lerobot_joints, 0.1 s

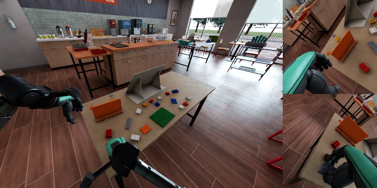R joints 20 11 -54 123 -2 -87 30, 364 68 794, 0 1 -100, 89 46 1, 25, tips 15 27 124, 24 67 125, 5 67 125, -10 43 56, -22 42 50. L joints 39 43 -17 127 39 -101 37, 487 218 961, 0 0 -100, -100 0 0, 55, tips 15 -12 124, 21 -82 126, 4 -82 125, -12 -82 122, -28 -85 109. Torso joints 218. Base. Head -8 26. Camera 160 -14 1284, 81 -13 -58, -14 -99 2
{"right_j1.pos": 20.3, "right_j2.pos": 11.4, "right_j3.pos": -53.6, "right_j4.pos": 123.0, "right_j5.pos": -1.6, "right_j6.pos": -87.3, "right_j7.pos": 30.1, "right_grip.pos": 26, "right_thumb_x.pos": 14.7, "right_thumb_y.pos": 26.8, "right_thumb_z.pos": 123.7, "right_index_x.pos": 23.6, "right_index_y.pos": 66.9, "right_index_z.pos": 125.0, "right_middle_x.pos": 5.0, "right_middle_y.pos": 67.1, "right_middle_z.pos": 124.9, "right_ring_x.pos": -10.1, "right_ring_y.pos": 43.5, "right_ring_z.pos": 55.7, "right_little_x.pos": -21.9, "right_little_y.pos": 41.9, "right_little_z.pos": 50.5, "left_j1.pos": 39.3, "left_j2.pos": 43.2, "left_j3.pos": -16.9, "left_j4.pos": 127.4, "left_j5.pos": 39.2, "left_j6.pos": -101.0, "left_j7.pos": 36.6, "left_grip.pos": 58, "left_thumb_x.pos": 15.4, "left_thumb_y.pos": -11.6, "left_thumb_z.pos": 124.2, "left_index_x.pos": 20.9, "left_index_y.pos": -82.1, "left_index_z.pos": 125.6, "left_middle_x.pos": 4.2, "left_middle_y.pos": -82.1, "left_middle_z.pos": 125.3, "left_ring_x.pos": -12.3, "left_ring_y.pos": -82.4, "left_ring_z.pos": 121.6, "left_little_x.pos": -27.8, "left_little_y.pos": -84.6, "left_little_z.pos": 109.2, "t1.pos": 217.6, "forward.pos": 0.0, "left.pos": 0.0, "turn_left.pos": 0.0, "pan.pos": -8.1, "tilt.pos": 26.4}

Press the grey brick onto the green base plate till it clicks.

{"right_j1.pos": 20.4, "right_j2.pos": 11.2, "right_j3.pos": -53.7, "right_j4.pos": 122.9, "right_j5.pos": -1.6, "right_j6.pos": -87.4, "right_j7.pos": 30.2, "right_grip.pos": 11, "right_thumb_x.pos": 17.9, "right_thumb_y.pos": 62.7, "right_thumb_z.pos": 108.7, "right_index_x.pos": 21.2, "right_index_y.pos": 48.1, "right_index_z.pos": 118.8, "right_middle_x.pos": 5.6, "right_middle_y.pos": 49.4, "right_middle_z.pos": 117.5, "right_ring_x.pos": -10.4, "right_ring_y.pos": 42.9, "right_ring_z.pos": 55.9, "right_little_x.pos": -21.4, "right_little_y.pos": 41.5, "right_little_z.pos": 50.8, "left_j1.pos": 39.1, "left_j2.pos": 43.4, "left_j3.pos": -16.7, "left_j4.pos": 127.4, "left_j5.pos": 39.4, "left_j6.pos": -100.8, "left_j7.pos": 36.5, "left_grip.pos": 58, "left_thumb_x.pos": 15.2, "left_thumb_y.pos": -11.5, "left_thumb_z.pos": 124.0, "left_index_x.pos": 20.9, "left_index_y.pos": -82.6, "left_index_z.pos": 125.7, "left_middle_x.pos": 4.2, "left_middle_y.pos": -82.0, "left_middle_z.pos": 125.8, "left_ring_x.pos": -12.4, "left_ring_y.pos": -82.5, "left_ring_z.pos": 121.6, "left_little_x.pos": -27.8, "left_little_y.pos": -84.8, "left_little_z.pos": 109.6, "t1.pos": 217.6, "forward.pos": 0.2, "left.pos": -36.0, "turn_left.pos": 2.6, "pan.pos": -8.2, "tilt.pos": 26.4}
